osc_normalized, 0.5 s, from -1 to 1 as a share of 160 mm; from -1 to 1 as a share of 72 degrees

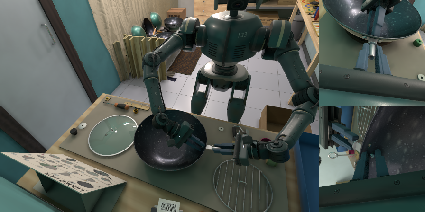R 580 -5 86, -1 87 -50, 50 -43 -75, 15. L 579 65 105, 0 -91 -42, -100 0 0, 14. Base. Camera 1004 55 748, -63 -35 -69, -40 91 -10

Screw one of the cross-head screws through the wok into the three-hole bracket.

[0.005, -0.017, -0.021, -0.049, -0.528, 0.347, 0.73, 0.000, 0.000, 0.000, 0.000, 0.000, 0.000, 1.00, 0.000, 0.000, 0.000]
